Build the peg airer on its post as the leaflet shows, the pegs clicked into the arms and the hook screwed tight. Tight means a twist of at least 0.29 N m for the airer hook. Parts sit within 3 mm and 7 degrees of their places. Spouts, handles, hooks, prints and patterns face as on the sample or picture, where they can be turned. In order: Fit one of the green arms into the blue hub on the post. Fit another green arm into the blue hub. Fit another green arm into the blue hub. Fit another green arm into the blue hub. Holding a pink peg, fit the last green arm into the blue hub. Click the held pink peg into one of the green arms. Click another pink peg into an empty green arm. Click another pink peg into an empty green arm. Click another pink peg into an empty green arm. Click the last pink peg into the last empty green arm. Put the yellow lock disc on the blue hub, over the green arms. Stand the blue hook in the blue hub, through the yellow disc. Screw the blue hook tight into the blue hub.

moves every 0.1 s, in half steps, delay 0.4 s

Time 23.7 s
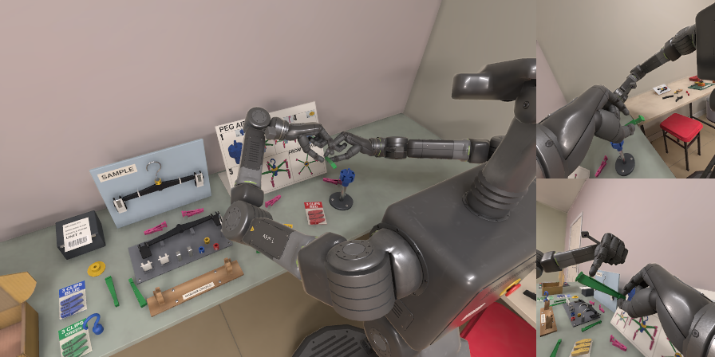C543 R553661449419549469442429541000t516537624i516556625m506545563r490543556l478542551e678642433 L547647434562572470422554469009t515471624i515436625m506456574r490460566l478461560e492651371

L509510489500500500500
L504506493
hold
hold
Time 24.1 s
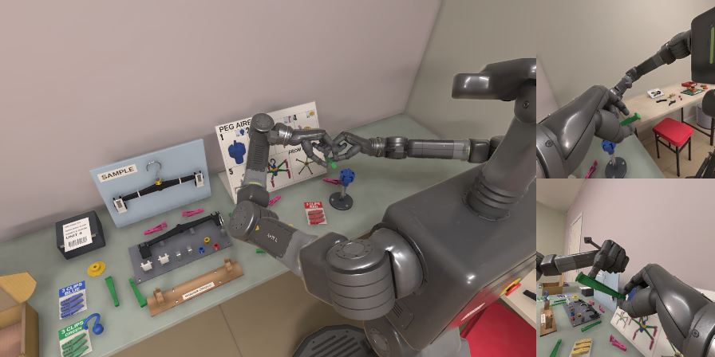C543 R553661450419549469442429541000t516537624i516556625m506545563r490543556l478542551e678642433 L550651433563569464422555470009t515471624i515436625m506456574r490460566l478461560e496652373

hold
Lt500494500i500504500
hold
Li500504500
Lt500495500i500504500
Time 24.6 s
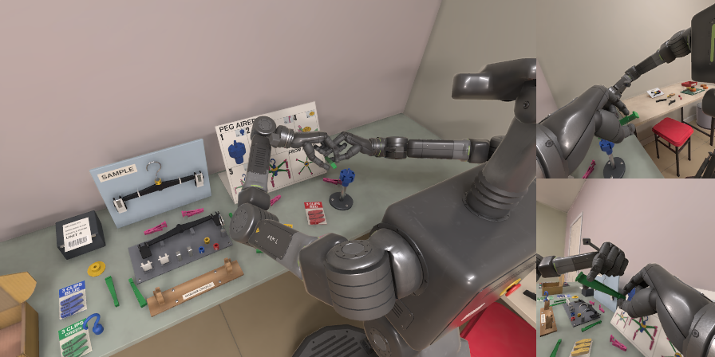C543 R553661450419549469442429541000t516537624i516556625m506545563r490543556l478542551e678642433 L551653432563569463422555470009t515471624i515436625m506456574r490460566l478461560e496654372

Lt500496500i500504500
Lt500496500i500505500
Lt500495500i500505500
Lt500499500i500502500
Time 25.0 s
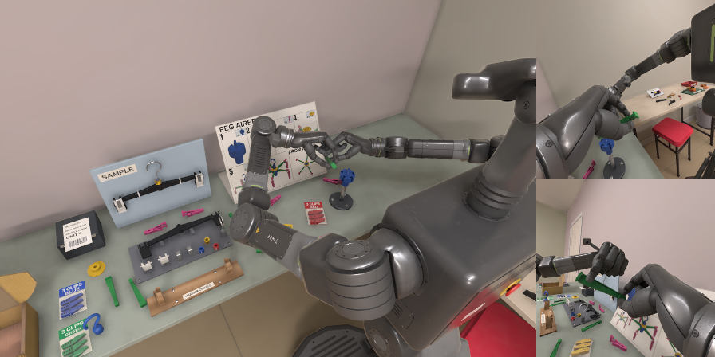C543 R553661450419549469442429541000t516537624i516556625m506545563r490543556l478542551e678642433 L551653432563569463422555470002t515465624i516440625m506456574r490460566l478461560e496654372

Lt501488495i502511495m500500499r500500499l501500499
Lt503477489i504522489m500500497r500500497l501500497
Lt504470485i506528485
Lm500500497r500500497l501500497
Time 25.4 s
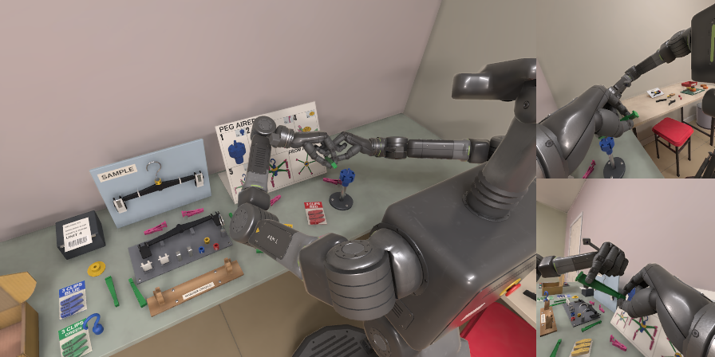C543 R553661450419549469442429541000t516537624i516556625m506545563r490543556l478542551e678642433 L551653432563569463422555470000t515462625i516444626m506456574r490460566l478461560e496654372

Lt503473487m500500497r500500497l501500498
Lm500500497l500500498
Lm500500497r500500497l500500498
hold
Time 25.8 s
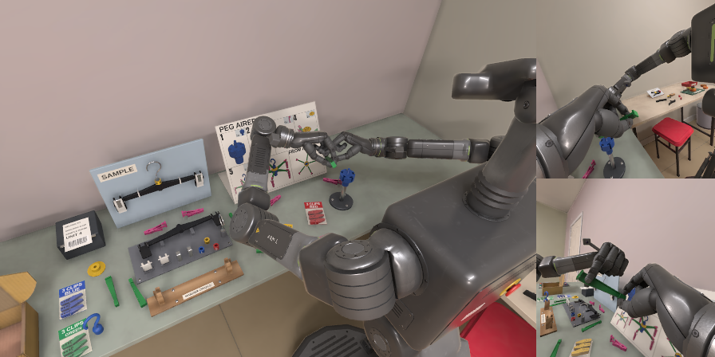C543 R553661450419549469442429541000t516537624i516556625m506545563r490543556l478542551e678642433 L551653432563569463422555470000t515459623i517446625m506456572r490460563l479461557e496654372

Lm500500497r500499497l500499498
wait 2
Rt500507498i501492498 Lm500500497r499499498l500499498
Rt501500500i500499500
Rt500499500i500501500
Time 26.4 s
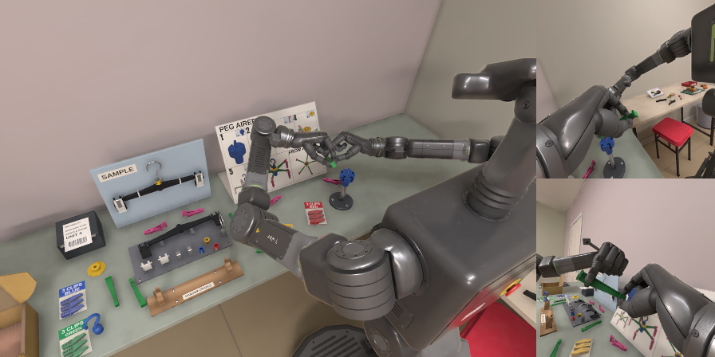C543 R553661450419549469442429541000t516537624i516556625m506545563r490543556l478542551e678642433 L551653432563569463422555470000t515459623i516446625m506456567r490460558l479460553e496654372

Rt500499500i500501500 Lm500499499r500498499l500499499
Rt500498499i500502499
Rt500498500i500503500
Rt500493500i499507500m500498503r500498504l500498503
Rt499495500i499506500m500498505l500499503
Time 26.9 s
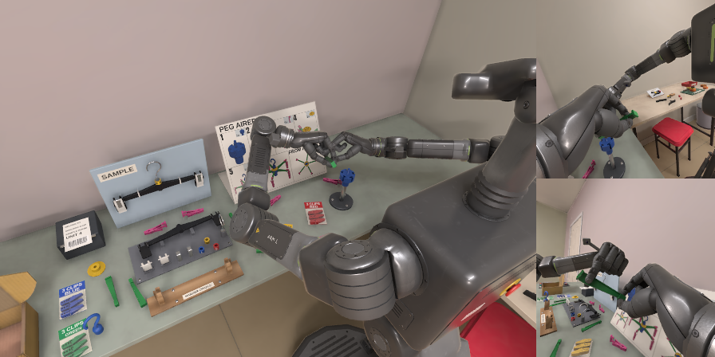C543 R553661450419549469442429541002t516535625i516558626m506545563r490543556l478542551e678642433 L551653432563569463422555470000t515459623i516446625m507456563r490458556l478459551e496654372

Rm500499507r500498507l501498506
Rl500500504
Rm500500503l500500503
Rm500500502r500500502l500500502 Lt505473487
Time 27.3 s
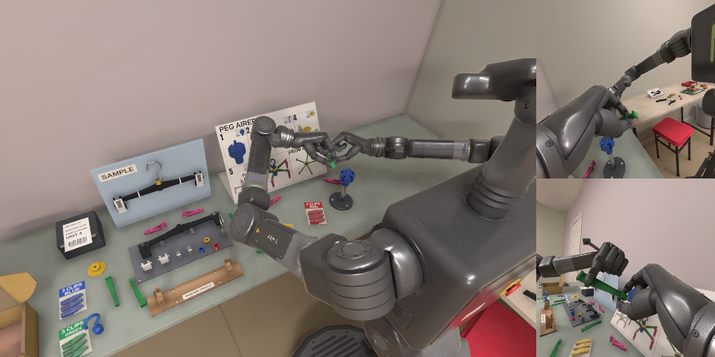C543 R553661450419549469442429541006t516532624i516561626m506544563r490543556l478542551e678642433 L551653432563569463422555470000t514459623i516446625m507455563r490457556l478458551e496654372

R503496499m500500502r500500502
R511490502m500500502r500500502
R522484506m500500502r500500502l501500501 L500494496500498504500
R530478508m500500502 L502486497498492511500
R536480509500502500500m500501502l500499501 L503480499498486520500
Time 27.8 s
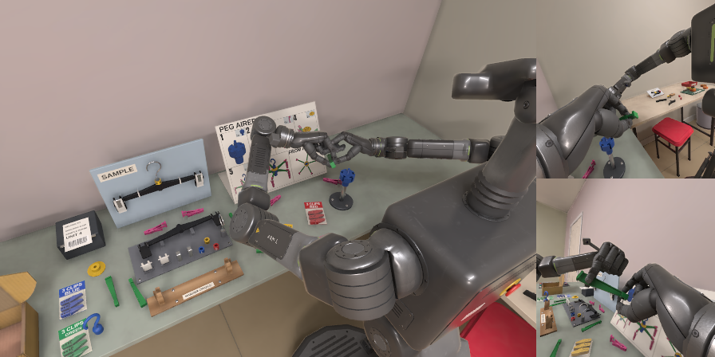C543 R553661450419549469442429541010t515529624i515566625m506543570r490541563l478540557e678642433 L551653432563569463422555470000t514459623i516446625m507455563r490457556l478458551e496654372

R540486511502508501500l500499501 L504478505497482526500
R540498514503518502500 L507482511496478530500e474466501
R538514515508528502500 L512490516498476531500t506473486i505526486
R540528519508536498500 L515500522500474532500
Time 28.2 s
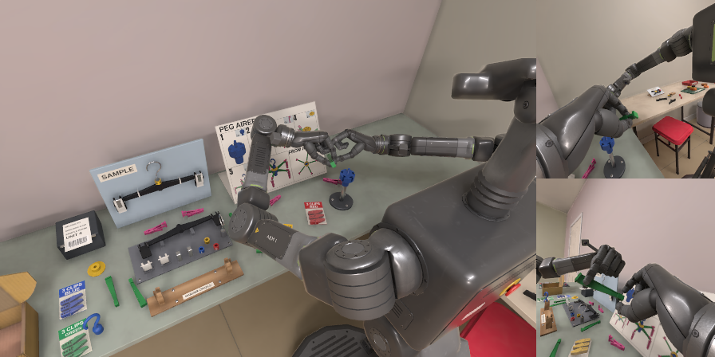C543 R557659451418549469442429541010t515529624i515566625m506543573r490540566l479540559e681640432 L551652432561571464421552468000t514459623i516446625m507455563r490457556l478458551e495653372

R546534524509538492500 L517508526500474532500
R555532532508536486500 L520516533501474531500
R562526541508534479500 L523524536503474532500
R566518545506530473500 L525534540504474530500
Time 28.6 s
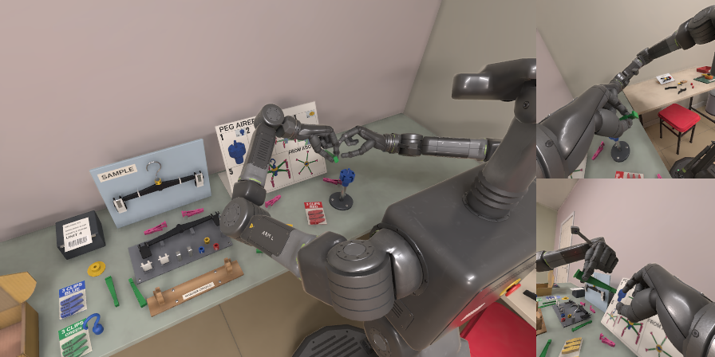C543 R563658454416548476446428544011t515529624i515566625m506544574r490540566l478539560e688641427 L552649435553579469418538458000t514459623i516446625m507455563r490457556l478458551e490648371

R567508548505526471500 L526540543506474529500
R563500546503522467500 L528548544509472528500
R557492542502518464500 L528550544509472528500
R550488538500516461500 L528554544512472528500
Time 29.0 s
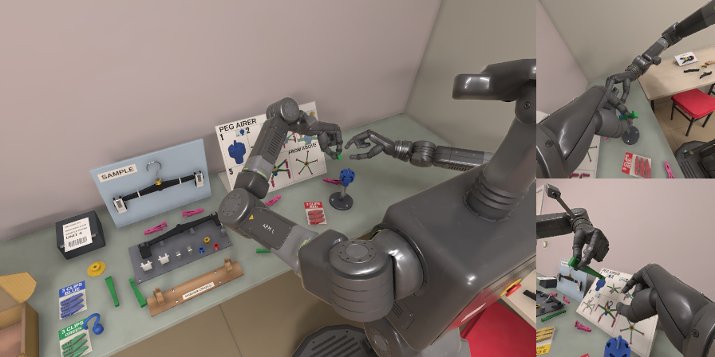C543 R575665462417556503453429553011t515529624i515566625m506544574r490540566l478539560e695647416 L556653442537590477421518442000t515458623i517446625m507455563r490457556l478458551e490643374

R544486532498514460500 L528556544514472527500
R534488522498512464500 L525558540517474526500
R521490512496508470500 L523556536518474524500
R509494505498504480500 L520554530521474524500t506474487
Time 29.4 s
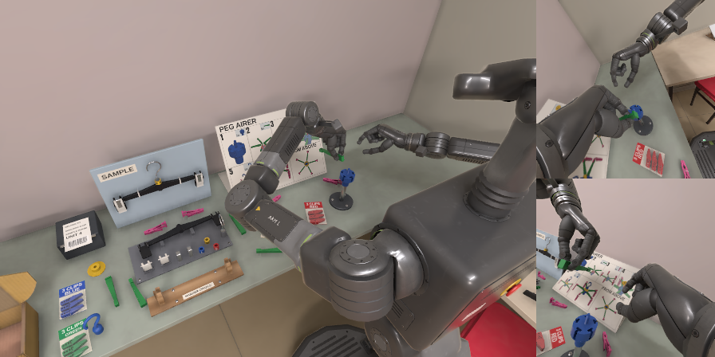C543 R587667471430570515449437558011t515529624i515566625m506544574r490540566l478539560e701637415 L560661450524596485429507430000t515458623i517446625m507455563r490457556l478458551e494641378

R503494502500502488500 L516552523522474522500
L514542512521476519500e520514505
L509530505521482515500
L504514500516488512500
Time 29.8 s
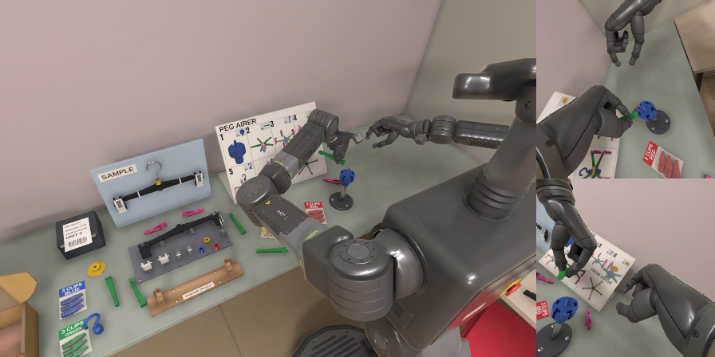C543 R596666478454586520440453564011t515529624i515566625m506544574r490540566l478539560e702626417 L565674461506600498444502417000t515458623i517446625m507455563r490457556l478458551e500642382

L501508498
hold
hold
hold
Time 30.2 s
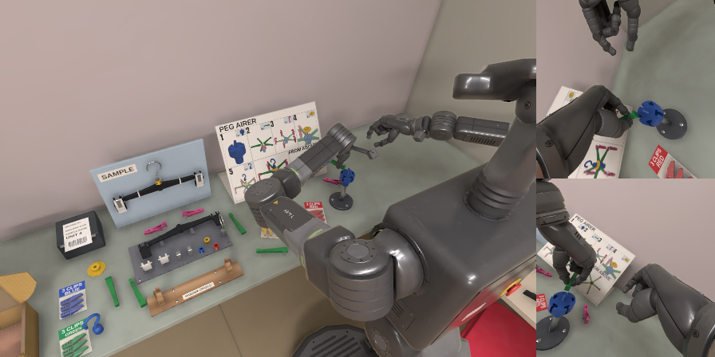C543 R597666479458589520438456565011t515529624i515566625m506544574r490540566l478539560e701625418 L567683465492599512457507410000t515458623i517446625m507455563r490457556l478458551e504644383

L498498496501498498500
L495500497504494498500
L493504496505490496500
L493508496505490496500
L495508497
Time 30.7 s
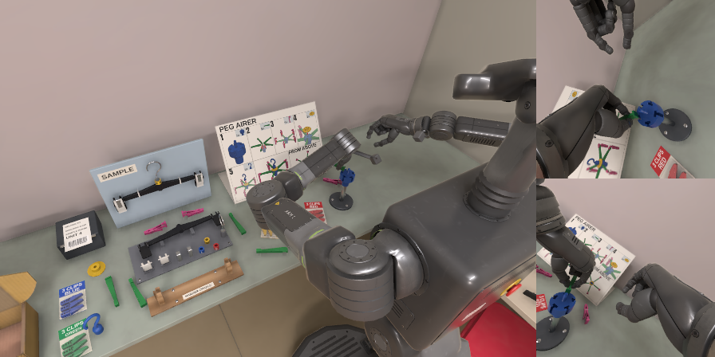C543 R597666479458589520438456565011t515529624i515566625m506544574r490540566l478539560e701625418 L567684465489598515459509409000t515458623i517446625m507455563r490457556l478458551e505645383

L498508496499498497500
L499508497497500494500
L498510499496500491500
L496510500495500488500
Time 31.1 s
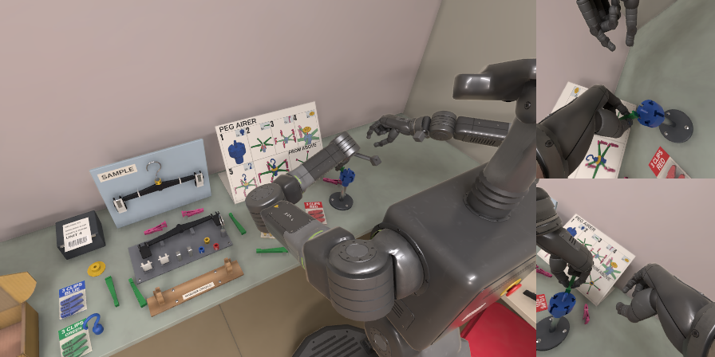C543 R597666479458589520438456565011t515529624i515566625m506544574r490540566l478539560e701625418 L567686465490598516464512407000t515458623i517446625m507455563r490457556l478458551e504648381

L497508498496500491500t507474487
L497510498497500494500
L499510497
L499512497
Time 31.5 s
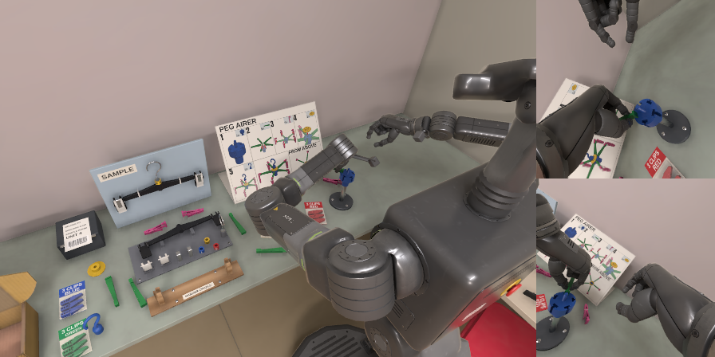C543 R597666479458589520438456565011t515529624i515566625m506544574r490540566l478539560e701625418 L566688465493599515465512407000t515458623i517446625m507455563r490457556l478458551e504649380

L499510497
L499506497
L499502497
hold
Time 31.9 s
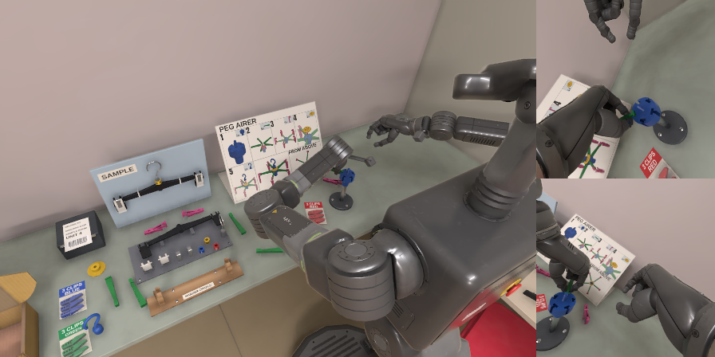C543 R597666479458589520438456565011t515529624i515566625m506544574r490540566l478539560e701625418 L566690465498599513466512407000t516459623i517446625m507455563r490457556l478458551e504651379

hold
Lt503485494i502516493
Lt500499500i500502500
Lt500501500i500499500
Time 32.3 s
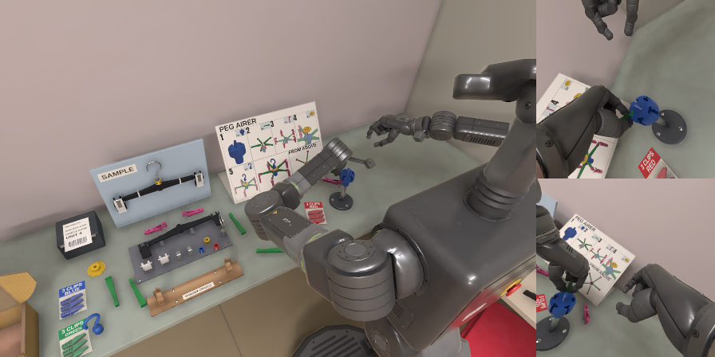C543 R597666479458589520438456565011t515529624i515566625m506544574r490540566l478539560e701625418 L566692465498599513466512407000t516458623i517446625m507455563r490457556l478458551e504651379

Lt501501500i501499500
Lt501501499i500498499
Lt501502500i500498500
Lt501510500i499491500m500500502r500501502l500501501
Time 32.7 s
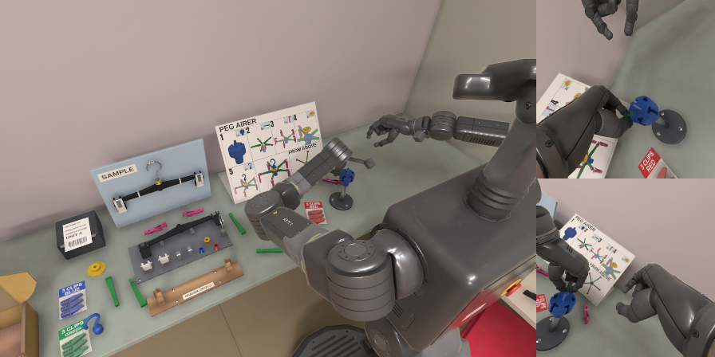C543 R597666479458589520438456565011t515529624i515566625m506544574r490540566l478539560e701625418 L566692465498599513466512407000t515460624i516445625m507455563r490457556l478458551e504651379

Lt500511501i499491501m500500504r500502506l501502505
Li499494500m500501505r500501504l500502504
Li499498500m500501507r500503504l501502504
Lm500501506r500502504l501501504
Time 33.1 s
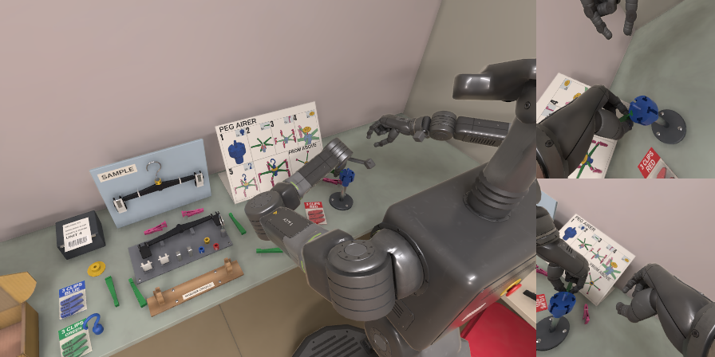C543 R597666479458589520438456565011t515529624i515566625m506544574r490540566l478539560e701625418 L566692465498599513466511407000t515462623i517442625m507455563r490457556l478458551e504651379

Lm500499504l501501504
Lm500500502l500500503
Lm499500502r500500502
L499494497
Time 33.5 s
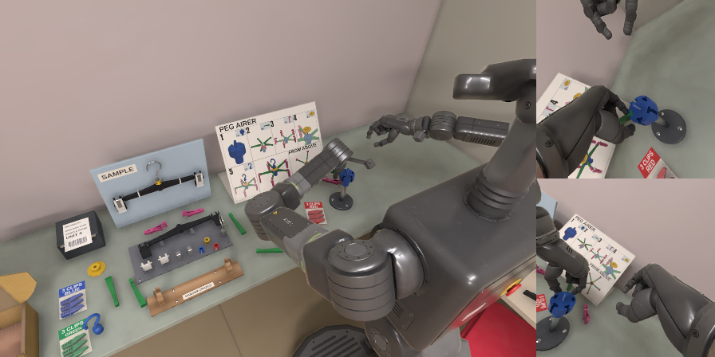C543 R597666479458589520438456565011t515529624i515566625m506544574r490540566l478539560e701625418 L566692465498599513466511407012t515472624i515435625m507456570r490460561l478461556e504651379

L499486497r500499501
L499470497m500500501r500499501
L498452496
L493448489501496503500i500499500
L479460476498490508500e483476502
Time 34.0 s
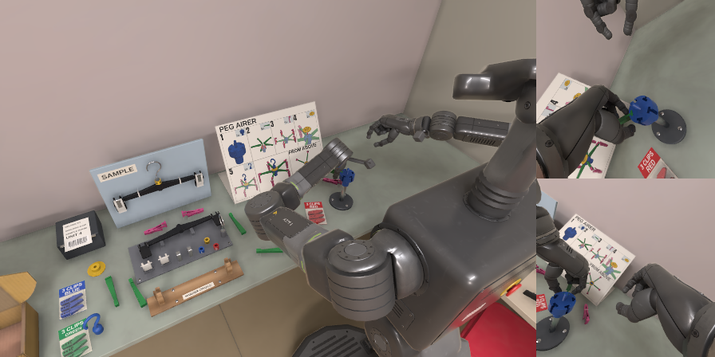C543 R597666479458589520438456565011t515529624i515566625m506544574r490540566l478539560e701625418 L566692465498599513466511407012t515472624i515435625m506456573r490461565l478461559e504651379

L460480458498486511500e469486489
L439500442497484512500e452498472
L426516429497486510500
L422524427497488510500
